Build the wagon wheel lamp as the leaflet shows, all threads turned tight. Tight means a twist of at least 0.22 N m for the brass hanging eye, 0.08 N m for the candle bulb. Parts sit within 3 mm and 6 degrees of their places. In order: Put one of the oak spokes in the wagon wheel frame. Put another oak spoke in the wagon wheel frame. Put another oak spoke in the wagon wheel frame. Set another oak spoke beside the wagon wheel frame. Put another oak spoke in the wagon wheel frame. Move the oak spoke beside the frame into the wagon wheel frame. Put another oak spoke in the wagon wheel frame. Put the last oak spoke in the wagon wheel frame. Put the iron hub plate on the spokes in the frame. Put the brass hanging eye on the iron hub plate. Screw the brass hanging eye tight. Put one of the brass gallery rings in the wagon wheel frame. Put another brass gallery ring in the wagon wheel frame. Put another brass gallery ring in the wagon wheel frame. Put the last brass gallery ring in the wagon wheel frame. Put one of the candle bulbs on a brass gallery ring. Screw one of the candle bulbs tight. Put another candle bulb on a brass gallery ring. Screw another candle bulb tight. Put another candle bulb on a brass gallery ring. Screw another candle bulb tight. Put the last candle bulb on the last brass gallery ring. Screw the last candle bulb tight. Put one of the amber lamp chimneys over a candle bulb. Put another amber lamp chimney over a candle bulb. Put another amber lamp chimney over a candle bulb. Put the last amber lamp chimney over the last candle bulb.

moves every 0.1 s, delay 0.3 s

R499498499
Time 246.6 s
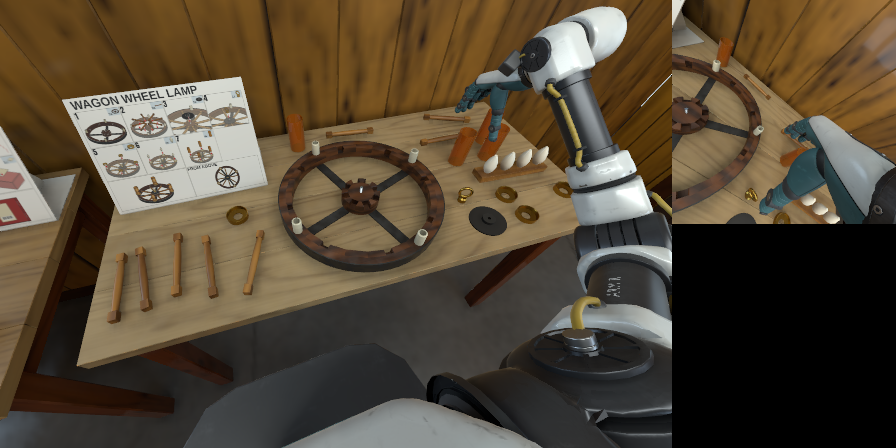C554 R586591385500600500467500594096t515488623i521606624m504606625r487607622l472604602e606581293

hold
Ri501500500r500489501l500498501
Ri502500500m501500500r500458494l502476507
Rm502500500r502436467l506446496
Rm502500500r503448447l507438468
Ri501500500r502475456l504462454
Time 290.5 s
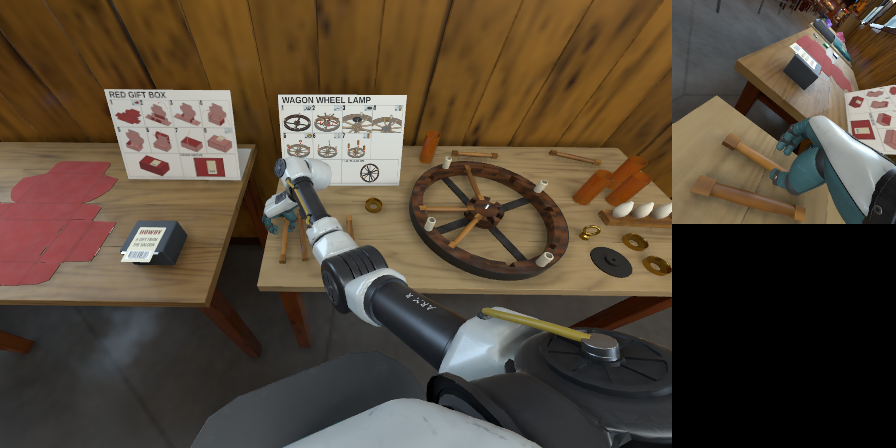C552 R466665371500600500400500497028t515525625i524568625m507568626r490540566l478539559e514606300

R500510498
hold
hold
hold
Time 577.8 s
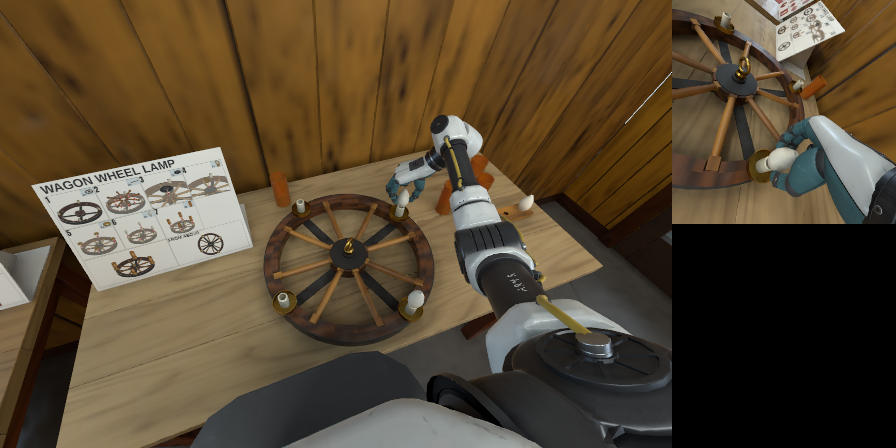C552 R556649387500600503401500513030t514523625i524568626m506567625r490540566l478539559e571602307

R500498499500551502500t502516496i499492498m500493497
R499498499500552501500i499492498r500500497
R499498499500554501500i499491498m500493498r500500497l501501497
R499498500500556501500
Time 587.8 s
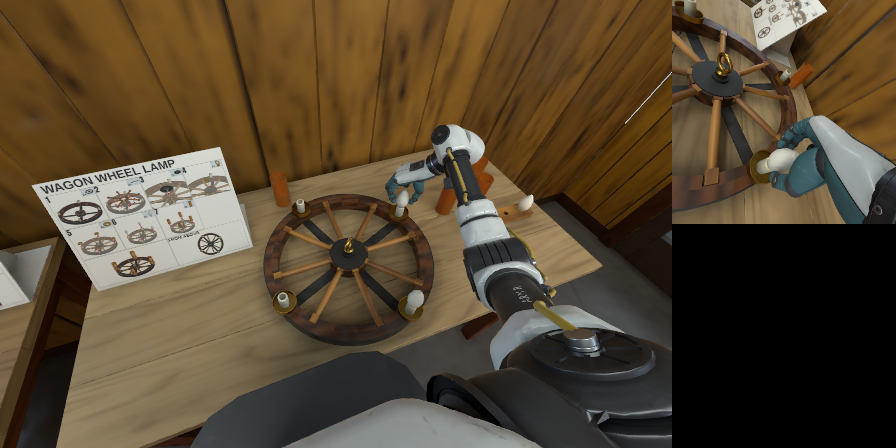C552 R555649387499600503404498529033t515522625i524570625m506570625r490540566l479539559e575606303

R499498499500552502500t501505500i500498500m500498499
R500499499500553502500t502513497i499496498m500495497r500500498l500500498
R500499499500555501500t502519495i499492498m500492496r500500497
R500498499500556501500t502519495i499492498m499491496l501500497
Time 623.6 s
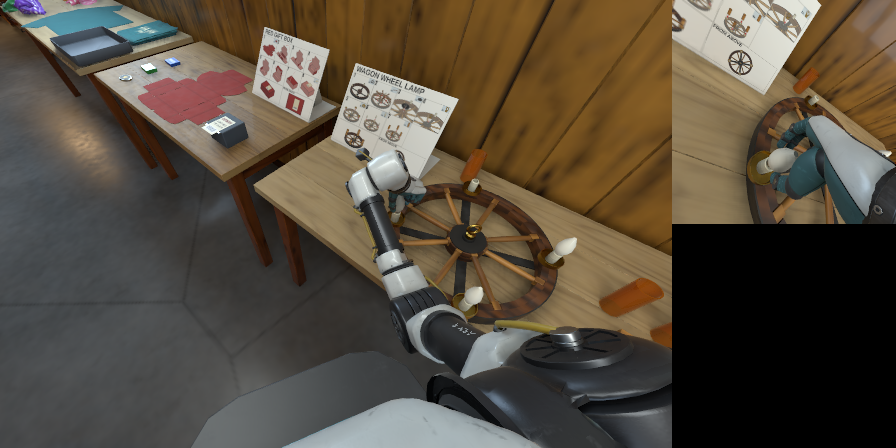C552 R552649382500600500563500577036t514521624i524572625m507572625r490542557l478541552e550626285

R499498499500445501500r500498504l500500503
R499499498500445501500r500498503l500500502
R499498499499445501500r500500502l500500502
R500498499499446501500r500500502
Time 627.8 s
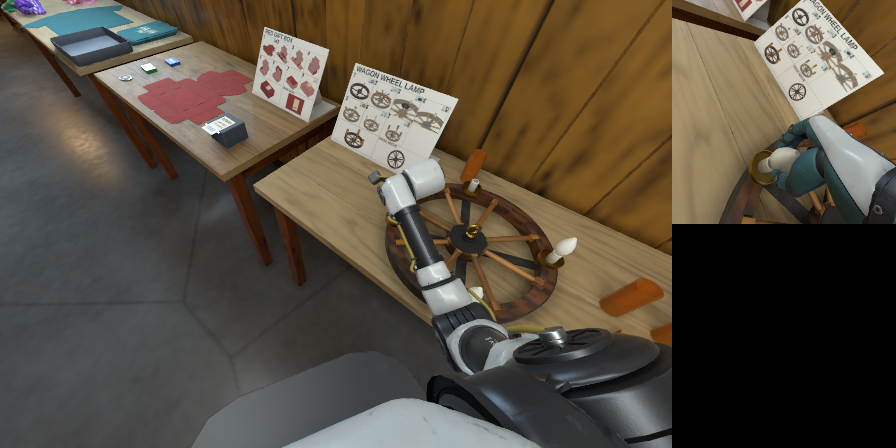C552 R552649381499600500533500595027t515525624i524567625m506567625r490541558l479540553e557626283

R499498499499556499500
R499498499499556499500
R499498499500556499500r499501499
R500498499500555500500
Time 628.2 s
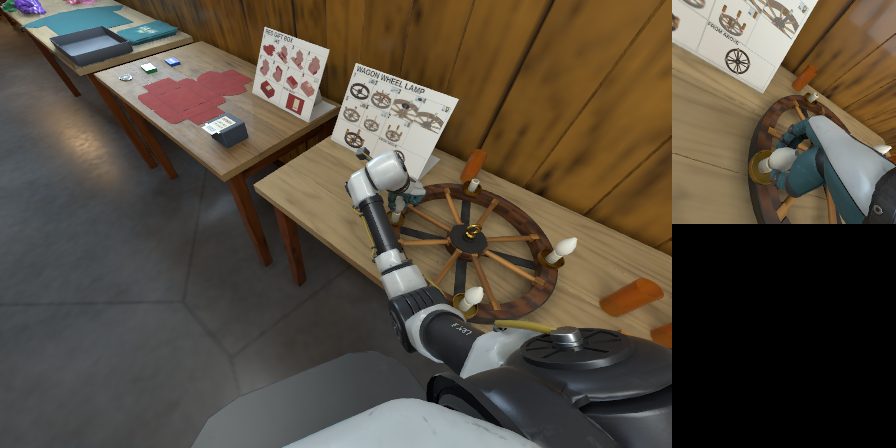C552 R552649381499600501585500553027t515525624i524567625m506567625r490542557l478541552e543624289

R500498498500543500500
R500497498500523500500
hold
hold
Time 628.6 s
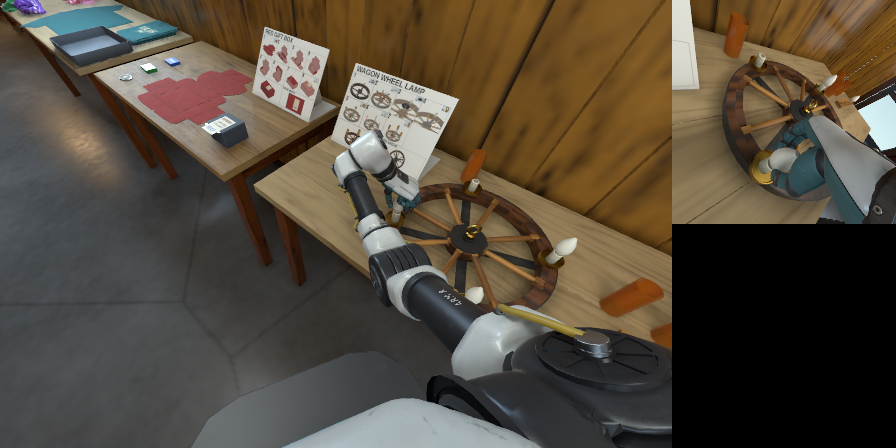C552 R552649381500600500597500475027t515525624i524566625m506567625r490543556l478542551e533607307

hold
hold
R500498499500497500500t500509498i499496499m500496498
R500498499500491500500t500503500i500499500m500499500
R499498499500474500500t500499500i500501500m500501500
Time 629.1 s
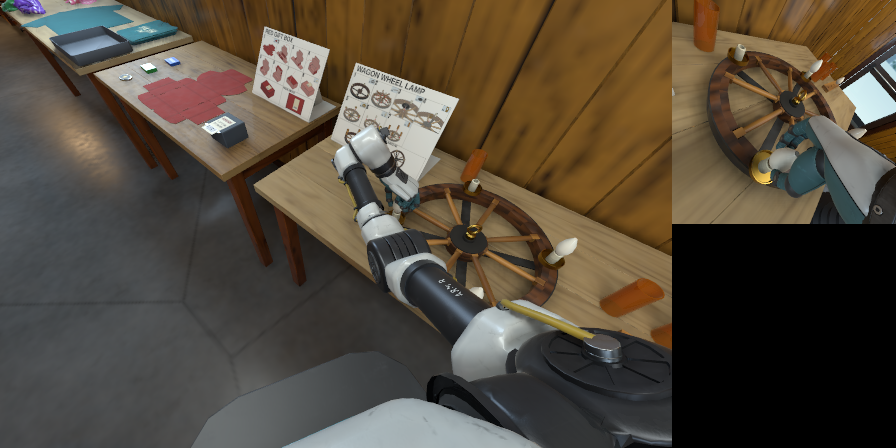C552 R552649381500600501595501469027t515525624i524566625m506567625r490543556l478542551e533606308

R499498499500456500500t500497500i500504500m500504500
R499498498501446499500t500497500
R499498498501445499500
R499498498500445499500t500499500i500502500m500503500r500500503l500499501
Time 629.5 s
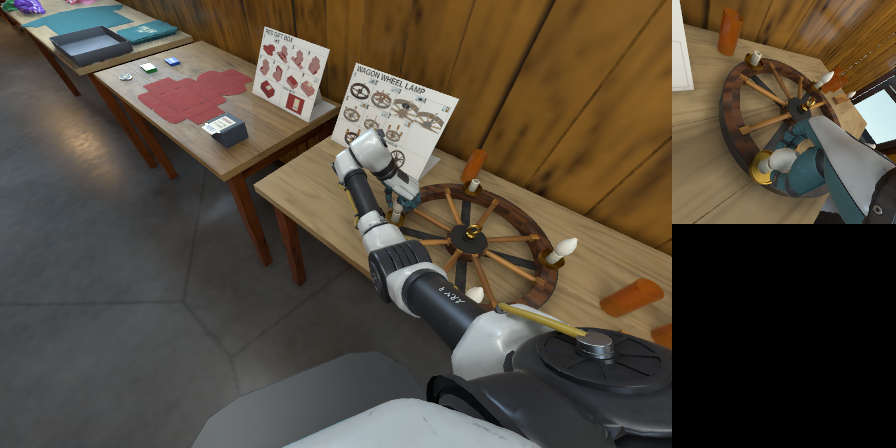C552 R552649381499600500600501502031t515523624i524569625m506569625r490543556l478542551e535613301

R500498499500444500500i500502500r500499504l501498505
R500498499500444500500r500498507l500499504
R500498499501444500500l500499503
R499498499501444500500r500501503l500500502
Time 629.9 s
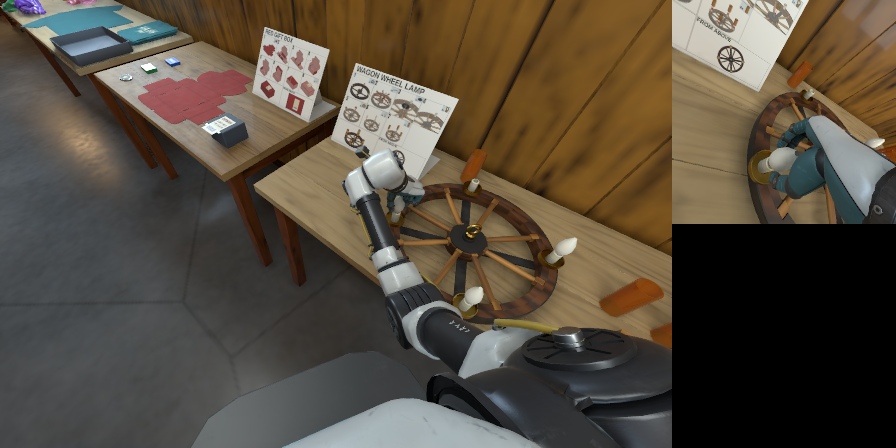C552 R552649381500600500577500563035t515521624i524571625m506572625r490542557l478541552e542623290

R499498499500444500500r500500502
R499498499500444500500r500500502l501500502
R499499499500444501500r500499503
R499499499500445501500r500500502l501500502
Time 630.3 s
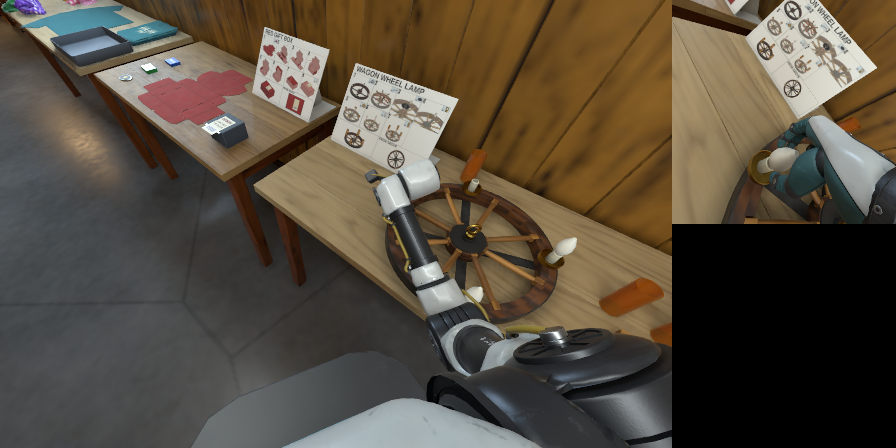C552 R552649382501600500501500600037t515521624i524572625m506573625r490541563l478540557e565625282

R500498499499446501500r500500501
R500497499499447500500
R500497499500447500500l500499501
R500497500500446501500
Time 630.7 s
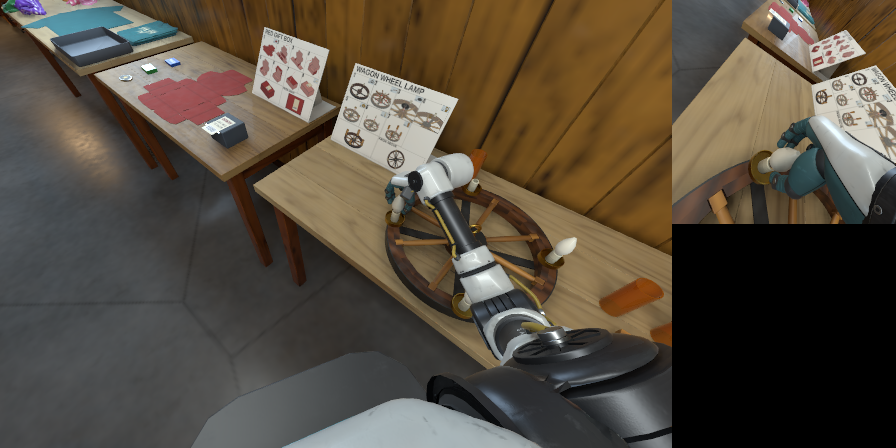C552 R551649381501600501432500573037t515521624i524572625m506573625r490541566l479540559e579616287

R500498500500447500500
R499497499500452500500
R498497498500461500500
R499497498500467500500
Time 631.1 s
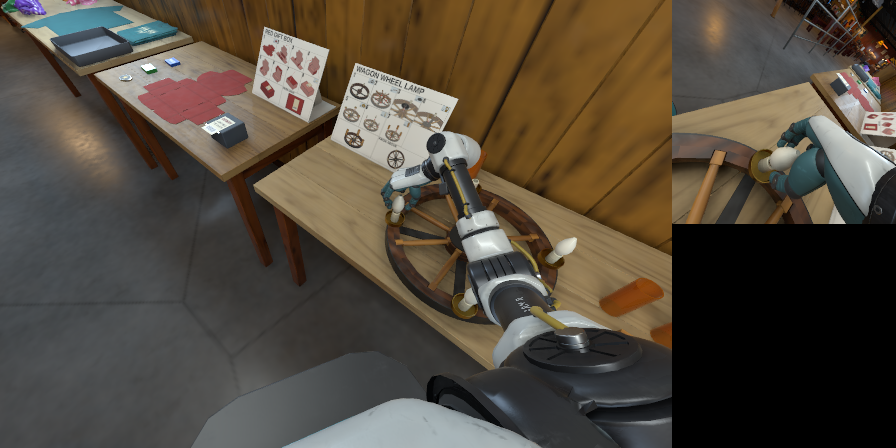C552 R552649381500600501400500509037t515521624i524572625m506573625r490541566l478539560e573606303

R500498498500471499500
R499497498500482499500
hold
R500498497
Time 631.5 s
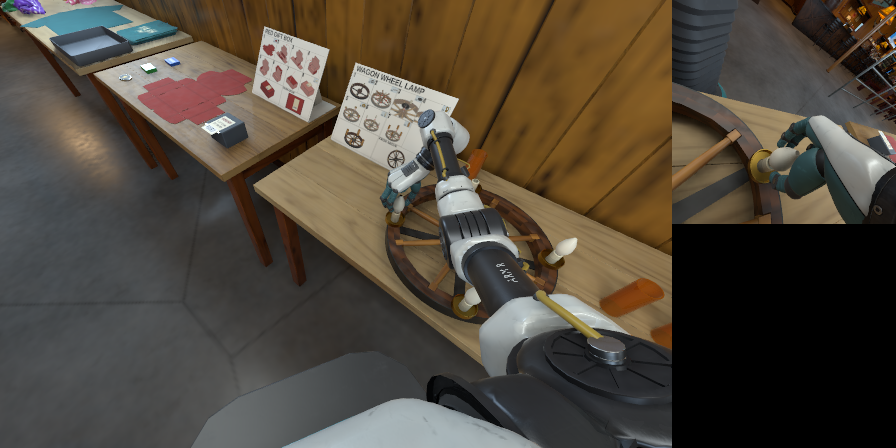C552 R552649381500600501408500461037t515521624i524572625m506573625r490541566l478539560e560594316

R500498497500500500500
hold
hold
Ri500499500m500499500
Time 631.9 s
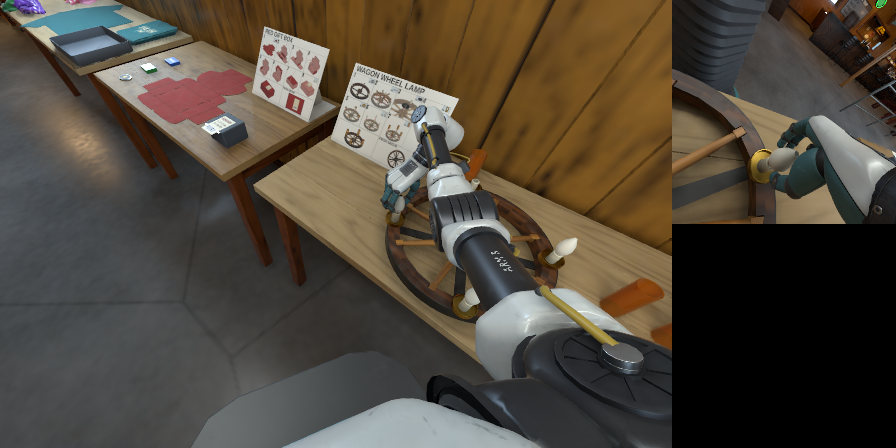C552 R552649381500600501411500455037t515521624i524572625m506573625r490541566l478539560e558591318

R499498498500503500500t500504500i500495500m500495500
R499498498500508500500
R500498498500518500500t500504500i500495500m500495500
R500498498500528500500t500499500i500495500m500495500
R500498497501534500500t501500500i500499500m500499500
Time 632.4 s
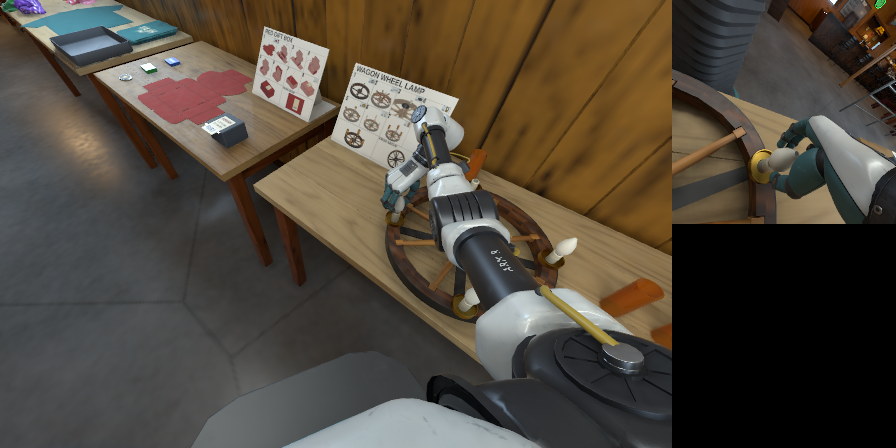C552 R552649381500600500410500457032t515523624i524570625m506570625r490541566l478539560e559593317

R500498498501540500500t501506499i499498499m500497499r500500499l501501499
R500499499500548500500t501512498i499495499m500495498r500500497l501500497
R500499499500552501500t501514497i499493498m500493497
R499498499501553501500r500500497l501500497
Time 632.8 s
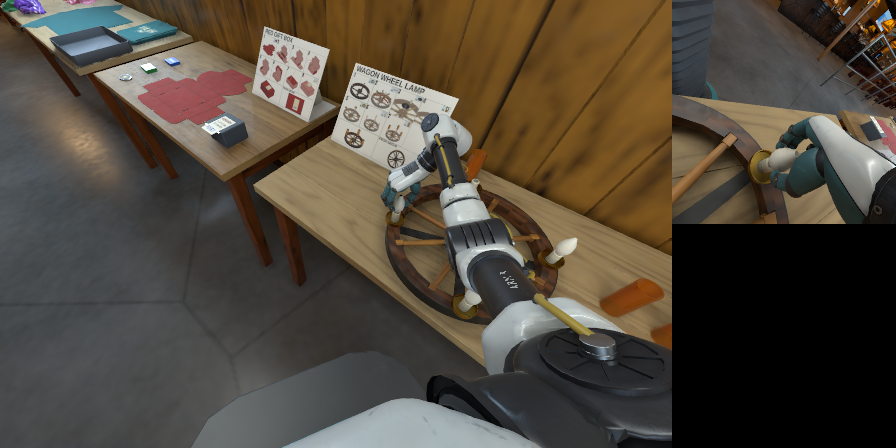C552 R552649381500600500401500488029t515523624i524567626m506568626r490541566l478539560e568602309

R499498499501554501500t500513497i499492498m499491497r500500497l501501497
R499498499500554501500
R499498499500554500500r500500497l500500498
R499498499500555500500r500500497l500500498
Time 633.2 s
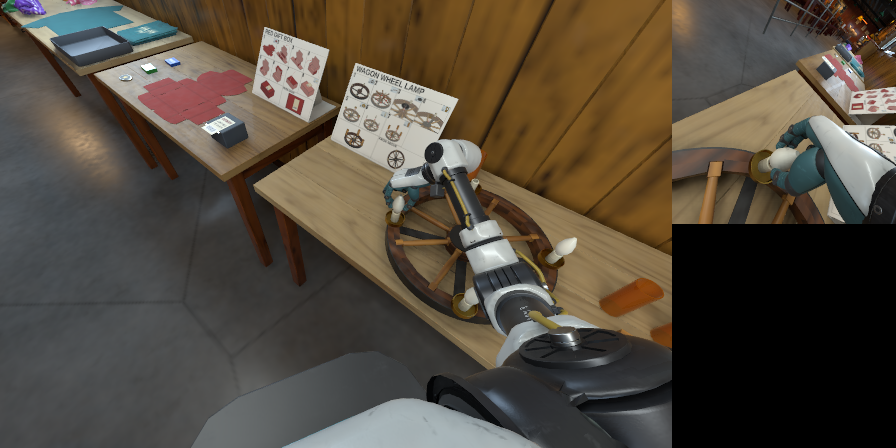C552 R552649381500600500421500561026t515526624i524567625m507568625r490541563l479539556e580615289

R500498499501555500500
R500498499500556500500t501513497r500501497l500501498
R500498499500556499500
R500498499500557499500
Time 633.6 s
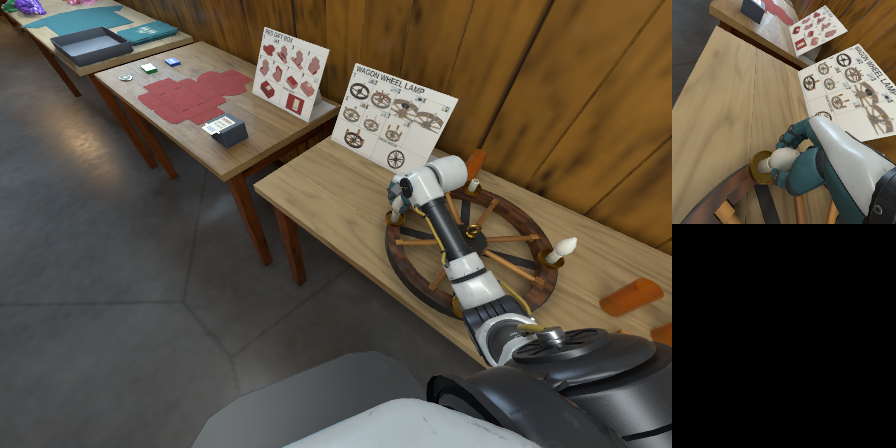C552 R551649381499600500484500599026t515526624i524567625m506567625r490540559l479540553e568624281

R500498499500556499500
R500498499499556499500m500493498r500501499l500501499
R500498499499556499500
R500498499500556500500
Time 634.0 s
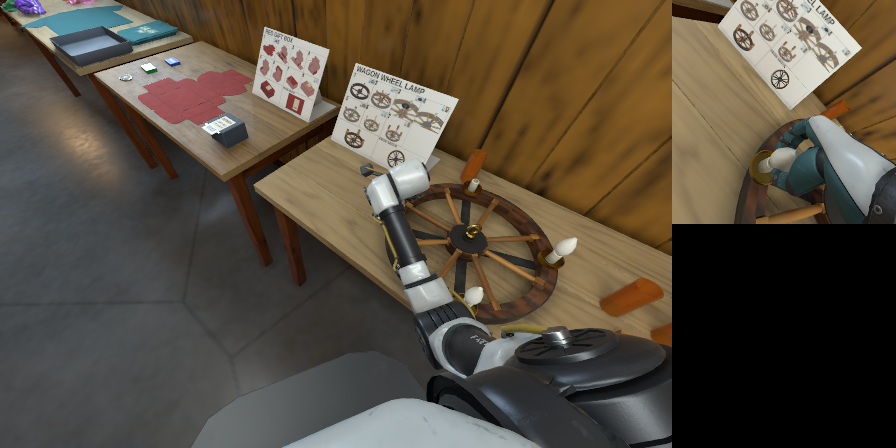C552 R552649381499600501557500582026t515526624i524567625m506567625r490541557l479541552e547625286

R500498499500556500500
R500498498500556500500
R500498498500544499500
R500498498500523499500
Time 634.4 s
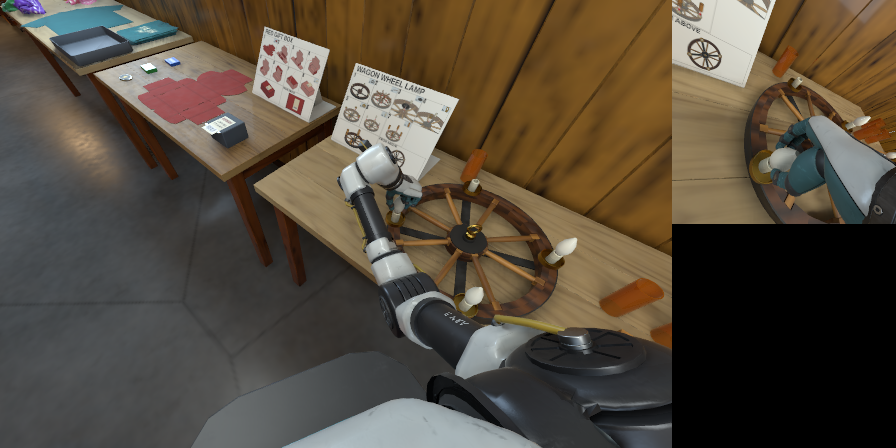C552 R552649381499600500596501528026t515526624i524566625m506567626r490542556l478541551e538618296

hold
hold
hold
R500498498500497500500t500507499i499496499m500497499
